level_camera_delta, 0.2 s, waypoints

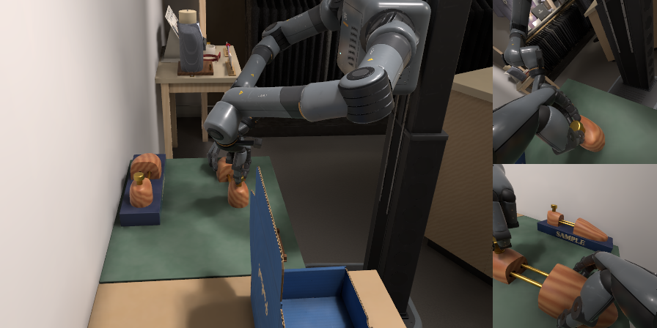R -35 674 1294, 8 91 -42, -99 1 -17, 76, tips 17 0 124, 28 93 125, 6 94 124, -17 92 121. L -4 617 1125, -1 100 -1, -28 -1 -96, 16, tips 17 -30 123, 25 -62 124, 6 -63 124, -14 -43 56. Base. Camera 703, 1 46 89, 100 -2 0

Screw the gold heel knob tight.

R500500500500500500485t503535497i502481500m499489499r496495500 L500501502500554499485t501478492i499509497m500512495r500500500 B500500500
